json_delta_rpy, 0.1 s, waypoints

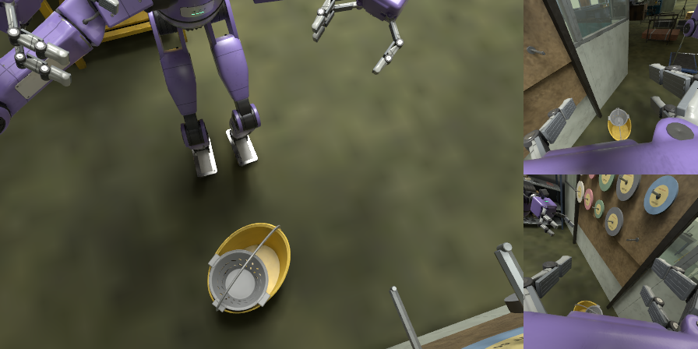R 396 -197 1364, 62 72 -32, 78 -61 13, 128. L 433 226 1204, 54 -75 -38, -79 -60 8, 128. Camera 874 -89 1872, -35 12 -93, 31 95 0

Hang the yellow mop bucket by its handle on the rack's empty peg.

{"right": {"position": {"x": 0.1, "y": 0.0, "z": 0.0}}, "left": {"position": {"x": 19.6, "y": -23.3, "z": -72.1}, "rotation": {"roll": 5.1, "pitch": 10.5, "yaw": -2.1}}}
